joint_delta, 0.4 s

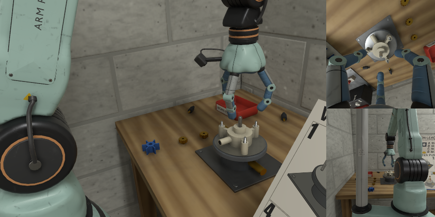R joints -17 6 111 -3 55 -21, 390 117 161, 0 0 -100, 78 63 0, 73, tips 0 -45 146, 39 22 147, -39 22 146. Torso joints 264. Base. Camera 119 -375 421, 16 89 -42, 97 -21 -9

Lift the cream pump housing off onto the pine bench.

R500524518497459506501t500500500i501501500m499499500 B500500500
